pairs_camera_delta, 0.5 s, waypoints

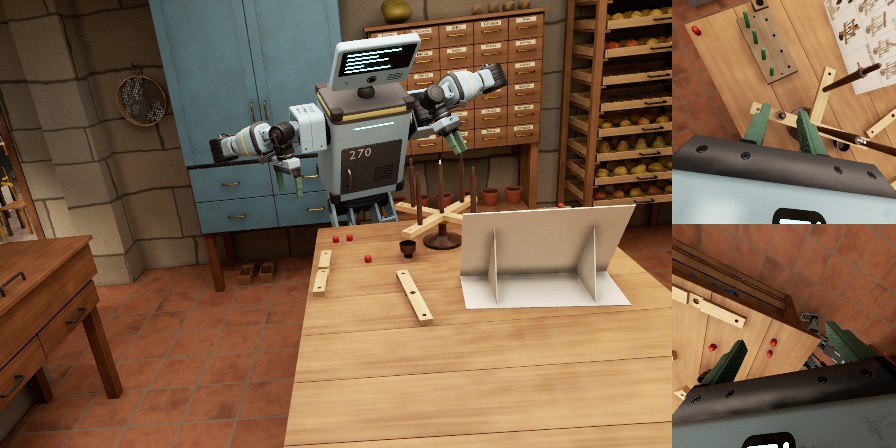R -163 -120 1842, 11 93 36, -60 -23 77, 110. L 436 -262 1801, 48 88 -1, -63 34 -70, 38. Base. Camera 1567, -11 -93 -36

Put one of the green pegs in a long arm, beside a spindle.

R: position x=+0 y=+0 z=+0 | L: position x=+91 y=+52 z=-23 rotation rx=+3.3 ry=+12.5 rz=+10.1
